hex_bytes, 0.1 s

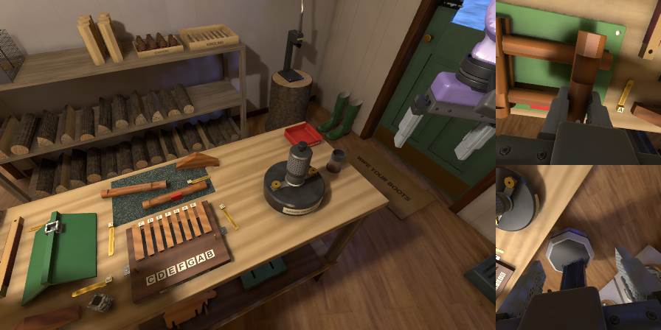R 341 281 319, 0 100 0, 95 0 -32, 94. L -698 527 53, 0 100 0, 92 0 40, 27. Base. Camera 1489, 0 73 69, 100 0 0

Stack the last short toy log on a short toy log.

8008008008008008000007E683786A8008007E7D06800800800
